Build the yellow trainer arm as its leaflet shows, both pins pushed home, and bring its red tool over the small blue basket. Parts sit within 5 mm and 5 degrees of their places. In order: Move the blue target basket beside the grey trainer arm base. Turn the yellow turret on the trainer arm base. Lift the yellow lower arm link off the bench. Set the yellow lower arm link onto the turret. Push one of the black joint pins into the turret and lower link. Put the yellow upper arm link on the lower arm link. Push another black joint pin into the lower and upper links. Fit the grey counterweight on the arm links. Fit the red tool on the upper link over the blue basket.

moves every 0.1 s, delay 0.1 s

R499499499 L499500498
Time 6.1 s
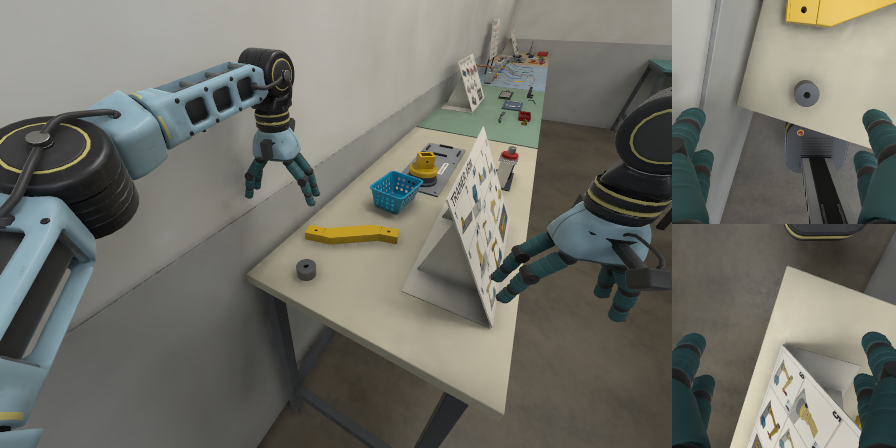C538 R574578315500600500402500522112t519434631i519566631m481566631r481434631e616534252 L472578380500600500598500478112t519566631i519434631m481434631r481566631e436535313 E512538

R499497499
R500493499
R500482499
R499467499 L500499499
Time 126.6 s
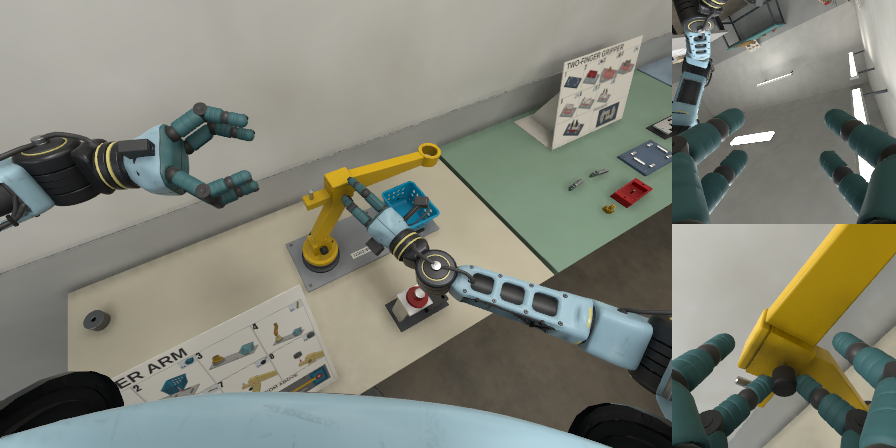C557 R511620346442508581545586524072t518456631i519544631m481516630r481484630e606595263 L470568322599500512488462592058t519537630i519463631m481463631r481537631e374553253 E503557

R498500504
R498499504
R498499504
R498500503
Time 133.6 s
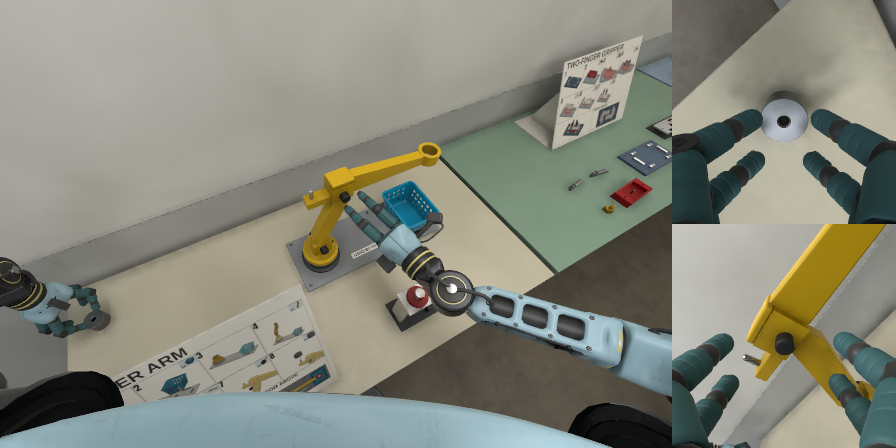C557 R515620337442508581545586524073t518455631i519544631m481545631r481455631e611593257 L346679300501600500519500598045t519532631i519471631m481471630r481529630e377567259 E503557

L501525499500500501500
L501518499
L501511499
L501505499
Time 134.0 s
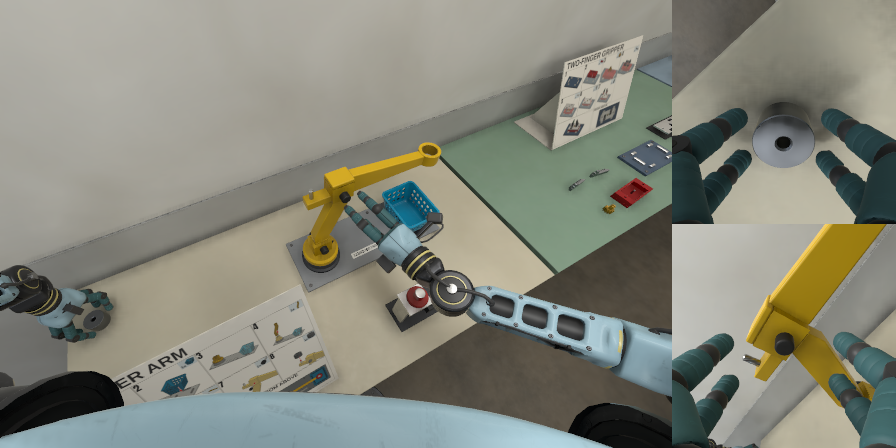C557 R515620337442508581545586524073t518455631i519544631m481545631r481455631e611593257 L346687300500600500519500598054t519535631i519465631m481465631r481534631e380574263 E503557

L501502499
hold
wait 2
Lt500488500i500512500m500512500r500488500
hold
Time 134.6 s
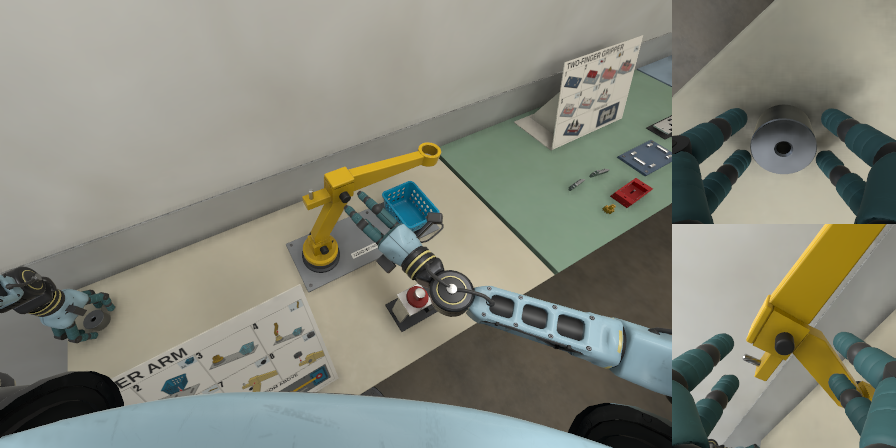C557 R515620337442508581545586524073t518455631i519544631m481545631r481455631e611593257 L346688300500600500519500598054t519535631i519465631m481465631r481534631e380575263 E503557

Lt500488500i500512500m500512500r500488500
Lt500498499i500504499m500504499r500497499
Lt500493498i500511497m500512497r500489497
Lt500487496i500521493m500521493r500480493
Lt500483494i500526490m500526490r500474490
hold
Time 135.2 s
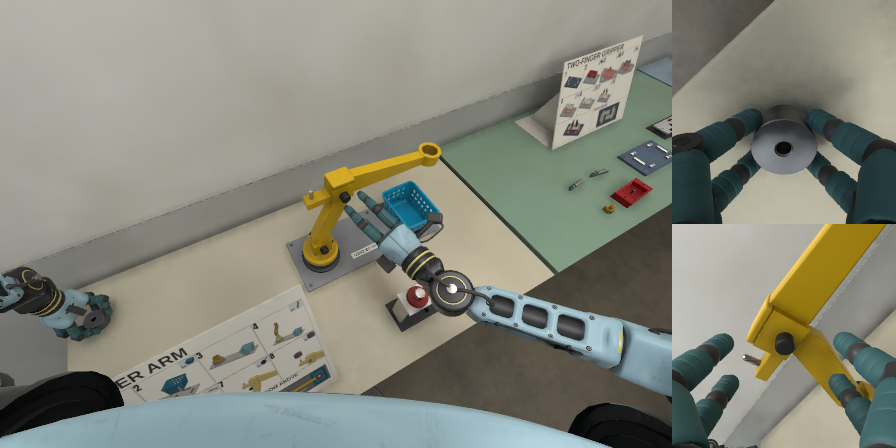C557 R515620337442508581545586524073t518455631i519544631m481545631r481455631e611593257 L346688300500600500519500598028t519521630i519478631m481478631r481522630e380575263 E503557

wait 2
R506498498 L501495499
R513496495 L501490499
R529492490 L501480499
R544489484 L502469499500502500500
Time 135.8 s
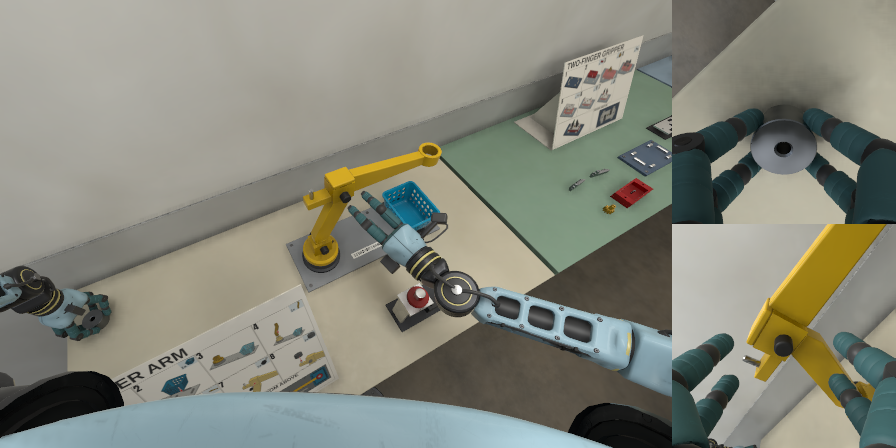C557 R518619336442508581545586524073t518455631i519544631m481545631r481455631e613592255 L347686300500600500519500598028t519521630i519478631m481478631r481522630e380574262 E503557

R559488480 L505457500500507500500
R567488477 L511449502500513500500
R571489476 L521443506500522500500
R570491476 L531441509500529499500
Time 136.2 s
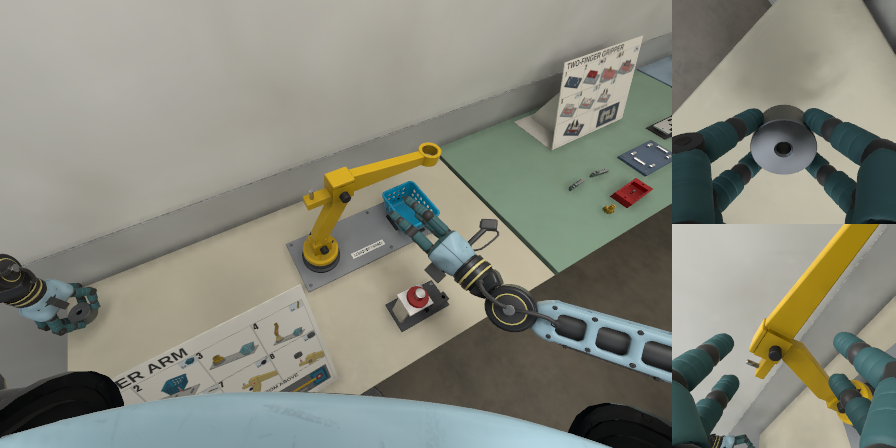C557 R542615328442508581545586523073t518455631i519545631m481545631r481455631e626571243 L350669302499600500534500594028t520521630i519478631m481478631r481522630e374559253 E503557

R561493479 L541441514500533499500
R549496483 L548444517500533499500
R533497489 L554447519500532499500e499487482
R518499494 L557449519500531499500e499494488
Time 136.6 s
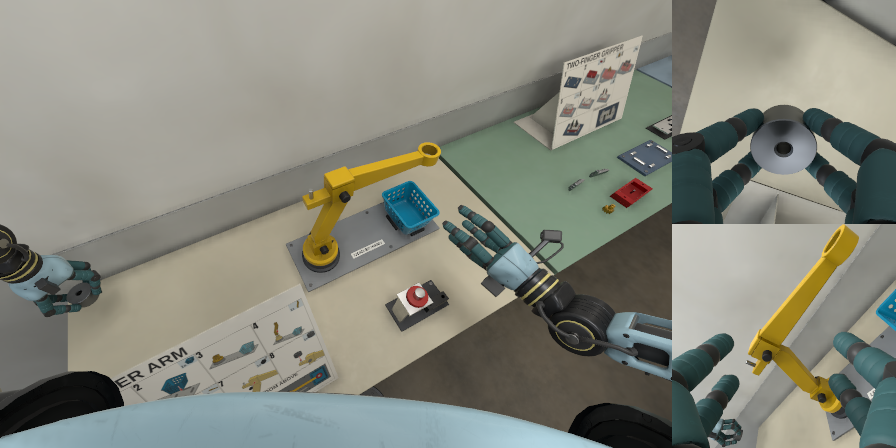C557 R560613322442508581545586524073t518455631i519545631m481545631r481455631e628555237 L365649307499600500568500573028t520521630i519478631m481478631r481522630e373550245 E503557

R508500497 L559452520500529499500
L561454520500528500500
L563457520500528500500
L564459520499528499500
